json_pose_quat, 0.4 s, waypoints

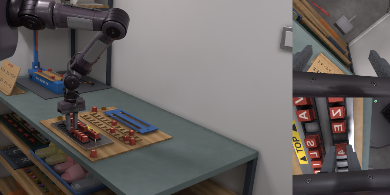R 193 -323 50, 0 0 -100, -72 69 0, 19. L 442 320 364, 0 0 -100, 0 100 0, 110. Base. Camera -1256 -801 683, 95 10 -31, 13 -99 5
{"right": {"position": [0.193, -0.323, 0.050], "rotation": [0.003, 0.393, -0.920, 0.000], "gripper": 0.019}, "left": {"position": [0.442, 0.320, 0.364], "rotation": [0.000, 0.000, -1.000, -0.001], "gripper": 0.110}, "base": [0.000, 0.000, 0.000]}

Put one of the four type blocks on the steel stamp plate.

{"right": {"position": [0.194, -0.322, 0.049], "rotation": [0.007, 0.388, -0.921, 0.002], "gripper": 0.031}, "left": {"rotation": [0.000, 0.000, -1.000, 0.000]}}
